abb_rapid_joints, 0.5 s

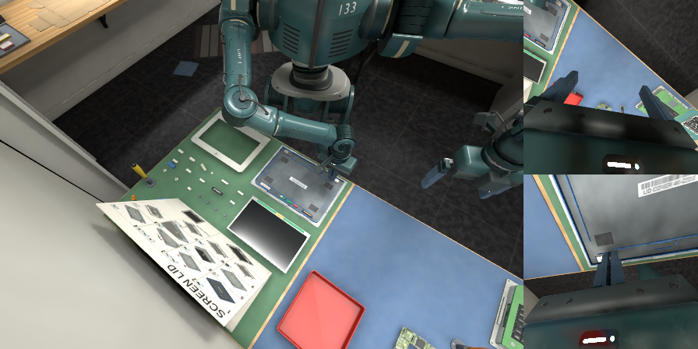R joints 73 -10 -110 85 -109 68 125, 314 140 32, 4 8 -100, -40 -91 -8, 4. L joints 125 67 -122 102 -77 89 -149, 436 368 292, 0 0 -100, 0 100 0, 110. Torso joints 458. Base. Camera 755 20 802, -45 -15 -88, -23 97 -4
T_ROB_R: MoveAbsJ [72.9,-9.6,-110.0,85.0,-109.1,68.3,124.7], vmax, fine, tool0;
T_ROB_R: g_MoveTo 3.7;
T_ROB_L: MoveAbsJ [125.3,66.5,-121.7,101.6,-76.7,88.6,-148.8], vmax, fine, tool0;
T_ROB_L: g_MoveTo 110.0;
Set_torso [458.2];
Set_base [0.0,0.0,0.0];

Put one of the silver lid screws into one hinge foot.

T_ROB_R: MoveAbsJ [72.5,-9.6,-110.2,84.5,-109.4,67.8,124.1], vmax, fine, tool0;
T_ROB_R: g_MoveTo 4.3;
